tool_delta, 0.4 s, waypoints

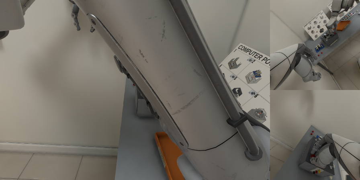R 53 329 563, 2 100 4, 8 -4 100, 10, tips 16 36 134, 25 62 135, 6 62 134, -11 43 66. L -223 168 836, 0 100 0, -100 0 10, 49, tips 13 -18 134, 25 -84 135, 6 -84 135, -11 -84 131. Base. Camera 438, 3 50 86, 100 -7 0

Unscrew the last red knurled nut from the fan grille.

R499500501499506398490t500510497i499496499m500497499r500501497 L500500500500500500501t500500500i500500500m500500500r500500500 B500500500
